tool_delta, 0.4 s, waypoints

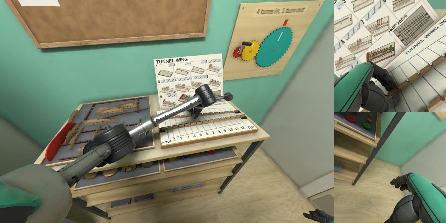R 478 570 21, 0 100 0, 26 0 96, 96, tips 15 -12 123, 21 106 124, 4 106 125, -13 107 122, -28 104 102. L 128 390 452, -1 100 7, 8 7 -99, 15, tips 15 -30 123, 23 -60 125, 6 -61 126, -10 -41 65, -22 -39 57. Base. Head 15 30. Camera 1281, -3 63 78, 100 4 0

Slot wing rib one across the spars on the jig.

R500500500t500500500i500500500r500500500 L500499483500500500498t500498500i500500500m500500500r500500500l500500502
